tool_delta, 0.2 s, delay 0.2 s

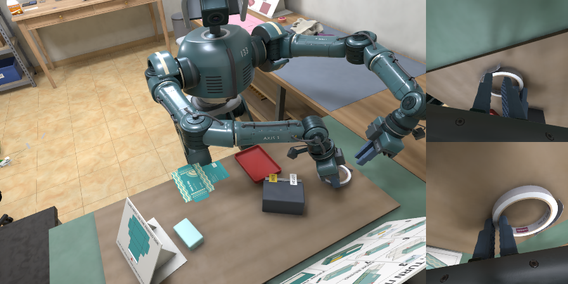R 299 666 538, 41 91 -8, 18 0 98, 9. L 380 625 585, -41 91 7, -17 0 -98, 15. Base. Camera 693, -6 66 75, 100 9 0

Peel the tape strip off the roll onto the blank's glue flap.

R500500500499500500492 L505500512499490500500 B500500500
